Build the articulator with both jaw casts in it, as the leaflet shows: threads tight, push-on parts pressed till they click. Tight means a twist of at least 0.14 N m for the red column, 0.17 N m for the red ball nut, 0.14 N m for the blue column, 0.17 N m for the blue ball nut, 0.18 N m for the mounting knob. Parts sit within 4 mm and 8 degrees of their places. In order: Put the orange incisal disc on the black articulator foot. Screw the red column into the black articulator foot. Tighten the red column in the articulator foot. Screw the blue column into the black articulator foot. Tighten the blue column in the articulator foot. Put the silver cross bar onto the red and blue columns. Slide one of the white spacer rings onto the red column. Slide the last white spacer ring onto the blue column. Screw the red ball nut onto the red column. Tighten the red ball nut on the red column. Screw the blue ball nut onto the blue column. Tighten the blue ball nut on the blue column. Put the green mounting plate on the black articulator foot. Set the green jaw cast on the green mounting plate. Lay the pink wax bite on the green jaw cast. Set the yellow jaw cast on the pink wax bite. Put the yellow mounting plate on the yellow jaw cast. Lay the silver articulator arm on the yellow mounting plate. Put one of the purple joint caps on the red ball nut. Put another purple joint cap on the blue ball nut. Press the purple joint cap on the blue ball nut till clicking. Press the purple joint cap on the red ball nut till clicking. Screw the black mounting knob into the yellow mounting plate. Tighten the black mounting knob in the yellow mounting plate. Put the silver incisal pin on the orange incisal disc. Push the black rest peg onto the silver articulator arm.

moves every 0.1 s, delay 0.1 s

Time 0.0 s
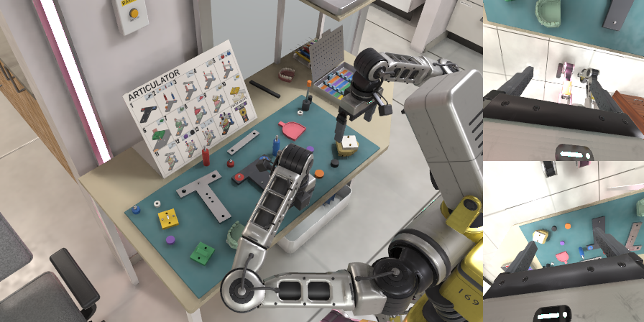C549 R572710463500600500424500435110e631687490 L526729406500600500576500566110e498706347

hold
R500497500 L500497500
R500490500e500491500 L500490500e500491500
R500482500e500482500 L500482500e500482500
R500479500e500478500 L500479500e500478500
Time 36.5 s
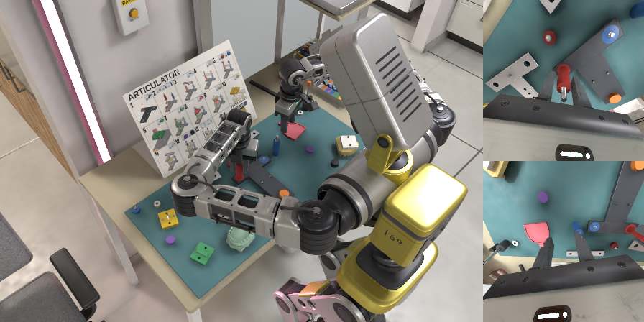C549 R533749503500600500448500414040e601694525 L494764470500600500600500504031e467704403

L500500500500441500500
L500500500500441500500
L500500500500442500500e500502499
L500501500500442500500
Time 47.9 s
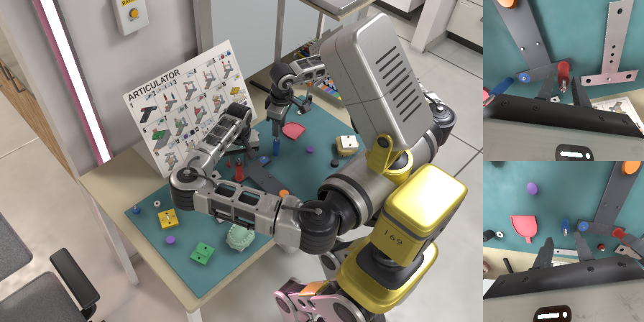C549 R525749498501600500460501408040e592694522 L494755470500600500403500477032e467693403

R499500499 L492475497499498500506
L485484495499496500500
L478492492500493500500
L468500488500490500500
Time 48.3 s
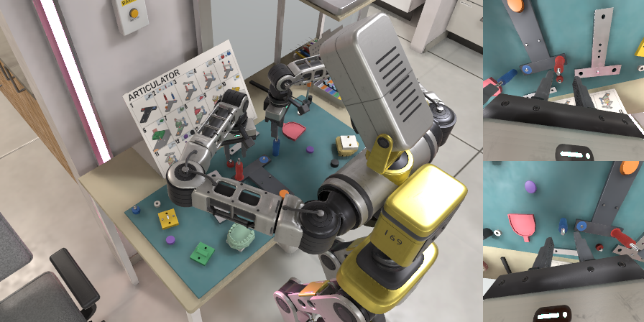C549 R524749498501600500460500408040e592694522 L488745468500600500404500471038e465690399

L461508485500489500500
L457514483500488500500
L455518483500487500500
L454520483500486500500e496507480
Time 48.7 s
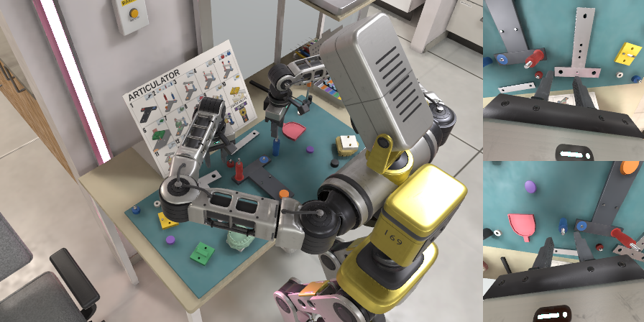C549 R524749498500600500460500408040e592695522 L470750460500600500411500454038e463693389

L454520482500486500500e497504482
L454520482500486500500
L453521482500486501500
L454521483500486501500
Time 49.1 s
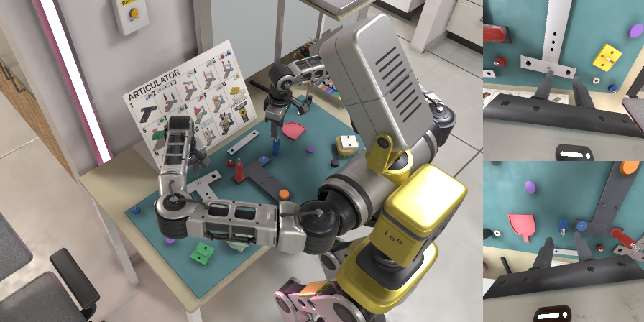C549 R524749498500600500460500408040e592695522 L452758454501600500421501438038e462696382

L456520483500487500500
L463516486500489500500
L472512489500492501500
L483507494500495501500
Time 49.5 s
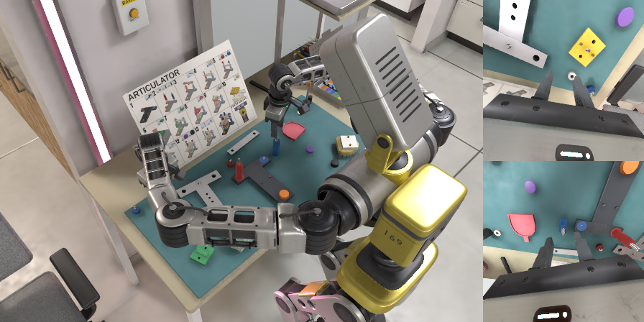C549 R524749498500600500460501408040e592695522 L433767446501600500435500424038e462700381

L490504497
L496502499500499500500
hold
hold
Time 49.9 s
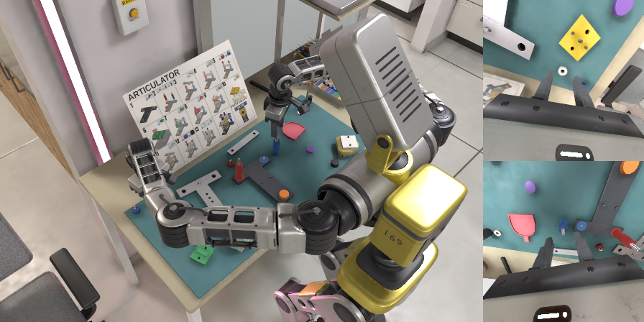C549 R524749498501600500460501408040e592695522 L430768445501600500437500423038e462701382

R500509501500498501500
R500519501
R501528501500499500500
R501533500
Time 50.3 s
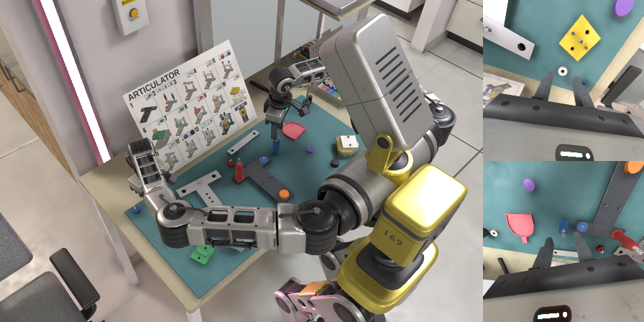C549 R524754498500600500462500408040e592698522 L430768445501600500437500423038e462701382

R500532500e500512499
R500528500
R500519500
R500510500
